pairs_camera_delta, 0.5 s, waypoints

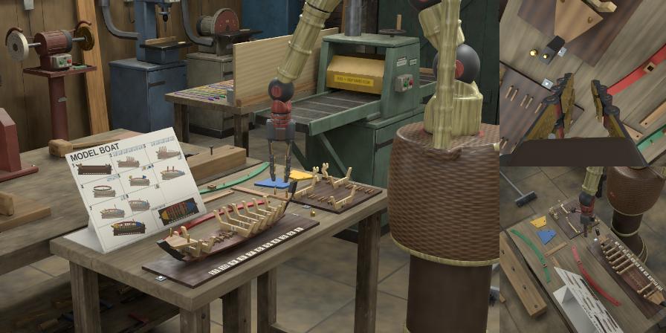R 97 26 2350, 0 96 29, -100 -2 4, 26. Camera 828, 0 -96 -29

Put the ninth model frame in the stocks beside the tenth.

position x=+135 y=-37 z=+140 rotation rx=+0.3 ry=+22.3 rz=+6.5
